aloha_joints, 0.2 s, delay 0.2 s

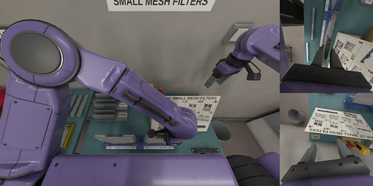R joints 151 74 45 109 -29 -123 55, 436 -376 1091, 0 0 -100, -31 95 0, 66. L joints 135 -14 74 112 -35 -63 34, 211 -128 960, 0 0 -100, 100 0 0, 26. Torso joints 745. Base. Head 0 55. Camera 122 0 1450, 57 0 -82, 0 -100 0
[2.357, -0.241, 1.297, 1.956, -0.602, -1.100, 0.588, 0.27, 2.636, 1.286, 0.782, 1.906, -0.511, -2.140, 0.956, 0.70, 0.745, 0.000, 0.000, 0.000, 0.001, 0.959]

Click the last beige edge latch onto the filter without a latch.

[2.376, -0.214, 1.328, 1.947, -0.550, -1.155, 0.584, 0.27, 2.558, 1.289, 0.780, 1.882, -0.609, -2.047, 0.874, 0.70, 0.745, 0.000, 0.000, 0.000, 0.000, 0.959]
